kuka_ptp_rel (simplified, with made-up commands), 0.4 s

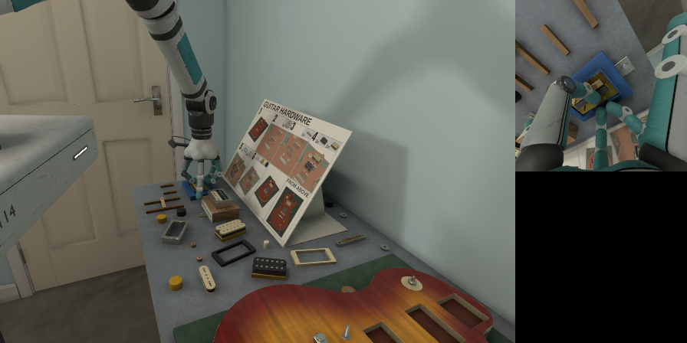R joints -63 58 84 0 38 49, 336 536 23, 0 0 -100, 97 24 0, 15, tips 0 -15 132, 113 -37 129, 9 12 132, -9 12 132, -113 -37 129. Torso joints 806. Camera 359 -325 428, 16 91 -39, 99 -15 4

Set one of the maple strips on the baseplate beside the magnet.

PTP_REL {A1 -0.03, A2 -0.46, A3 0.26, A4 0.00, A5 0.20, A6 0.03}
GRIP(15.2)
